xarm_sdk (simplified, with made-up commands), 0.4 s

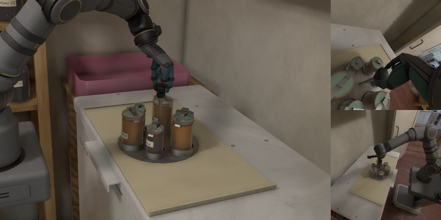R 500 57 181, 1 1 -100, 32 -95 0, 20, tips 12 17 105, 13 62 106, 6 37 53. Base. Camera 71 -927 562, 38 84 -39, 92 -39 5
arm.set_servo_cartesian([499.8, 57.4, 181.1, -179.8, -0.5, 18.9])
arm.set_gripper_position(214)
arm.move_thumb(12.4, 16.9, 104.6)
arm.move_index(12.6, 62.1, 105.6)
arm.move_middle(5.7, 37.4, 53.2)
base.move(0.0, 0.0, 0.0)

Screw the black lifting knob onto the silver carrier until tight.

arm.set_servo_cartesian([499.2, 57.1, 180.8, -180.1, -0.1, 12.6])
arm.set_gripper_position(52)
arm.move_thumb(14.4, 28.4, 102.5)
arm.move_index(14.0, 50.5, 103.4)
arm.move_middle(5.7, 37.5, 53.2)
base.move(0.1, -0.1, 0.0)
